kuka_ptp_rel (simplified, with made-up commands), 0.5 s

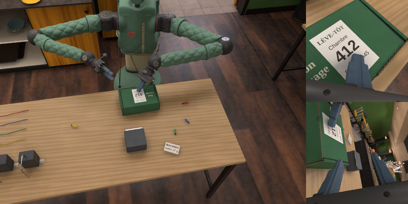R joints 93 68 -83 131 -124 19 -42, 698 -141 179, 62 77 -13, 17 4 99, 50. L joints 108 46 -97 122 -107 52 45, 738 34 99, 54 -47 -70, -66 -75 0, 0. Torso joints 433. Base. Camera 1783 81 1423, -58 3 -81, 0 100 4

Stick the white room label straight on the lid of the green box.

R: PTP_REL {A1 -0.01, A2 0.04, A3 0.06, A4 0.10, A5 -0.11, A6 0.06, A7 0.10}
L: PTP_REL {A1 1.77, A2 0.91, A3 1.85, A4 -0.33, A5 3.87, A6 1.61, A7 -2.26}
L: GRIP(6.2)
